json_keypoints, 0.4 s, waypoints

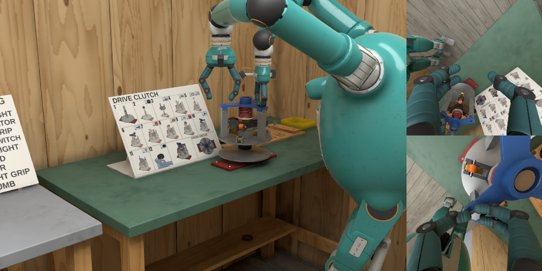R 368 -57 225, 0 -1 -100, 44 -90 1, 7, tips 0 -13 129, 12 8 132, -12 14 131. L 408 240 316, 1 0 -100, 95 33 1, 50, tips 0 34 145, 12 -33 147, -12 -33 146. Base. Camera -167 1655 604, 39 -88 -26, -91 -41 -1
{"right": {"points": [368.2, -55.8, 345.0, 362.3, -45.2, 224.9, 374.0, -69.3, 225.2], "thumb": [0.0, -12.9, 129.4], "index": [11.5, 8.3, 131.7], "middle": [-11.5, 13.8, 131.3]}, "left": {"points": [407.0, 239.9, 436.3, 440.8, 250.9, 316.6, 375.0, 228.2, 316.1], "thumb": [0.0, 33.7, 145.3], "index": [11.5, -32.9, 146.6], "middle": [-11.5, -32.9, 146.4]}, "base": [0.0, 0.0, 0.000]}

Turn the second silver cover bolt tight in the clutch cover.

{"right": {"points": [369.3, -56.0, 345.0, 366.5, -41.4, 224.8, 371.0, -72.9, 225.1], "thumb": [0.0, -16.1, 129.5], "index": [11.5, 10.3, 131.7], "middle": [-11.5, 16.8, 131.3]}, "left": {"points": [407.1, 239.4, 436.4, 441.0, 250.6, 316.6, 374.9, 227.7, 316.2], "thumb": [0.0, 34.0, 145.3], "index": [11.5, -33.4, 146.6], "middle": [-11.5, -33.2, 146.4]}}
